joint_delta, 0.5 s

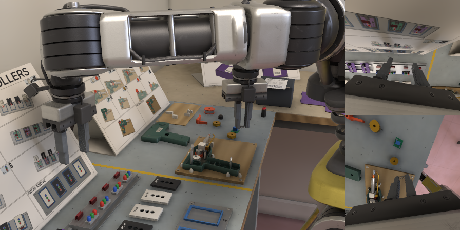R joints 89 46 -117 131 -110 70 -44, 294 -157 62, 0 0 -100, -73 -68 0, 15. L joints 91 51 -106 92 90 -74 47, 475 278 100, 0 0 -100, 11 -99 0, 52. Torso joints 415. Base. Camera -163 810 495, 54 -76 -36, -82 -58 -1

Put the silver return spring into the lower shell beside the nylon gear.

R467246586356570542750494 L501501501501501498500500 T499 B500500500
